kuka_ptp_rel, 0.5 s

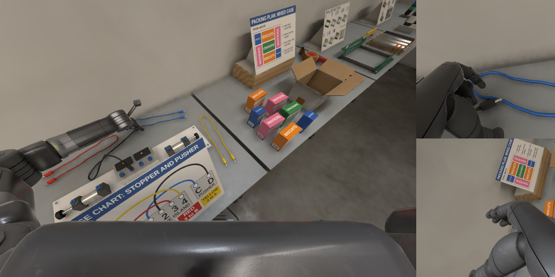R joints 92 64 -27 133 78 -82 145, 366 -183 643, 52 85 -7, 81 -51 -27, 96, tips 15 -12 123, 21 106 124, 4 106 125, -13 107 122, -28 104 102. L joints 53 56 -75 87 26 -61 112, 547 391 39, 25 -17 -95, -56 -83 0, 47, tips 15 -4 123, 15 -89 124, 6 -44 74, -10 -40 66, -21 -40 59. Torso joints 340. Base. Head 0 56. Camera 68 0 639, 55 0 -84, 0 -100 0

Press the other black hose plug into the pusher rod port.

L: PTP_REL {A1 -3.61, A2 4.94, A3 0.20, A4 5.41, A5 -2.08, A6 2.65, A7 2.10}
